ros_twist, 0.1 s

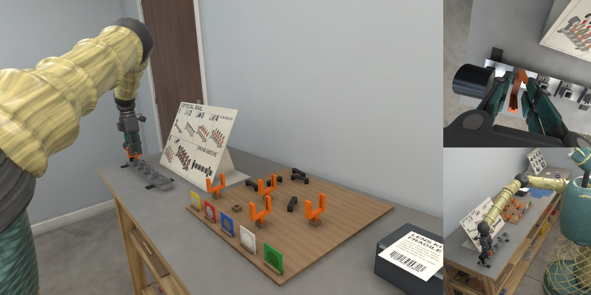R 783 324 947, -2 -2 -100, -40 -91 2, 30. Base. Camera -7 -617 1284, 81 50 -30, 50 -86 -8

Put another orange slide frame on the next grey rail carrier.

twist: {linear: {x: -0.004, y: -0.014, z: 0.176}, angular: {x: 0.00, y: 0.00, z: 0.00}}
gripper: {position: 0.030}
cmd_vel: {linear: {x: 0.000, y: 0.000}, angular: {z: 0.00}}
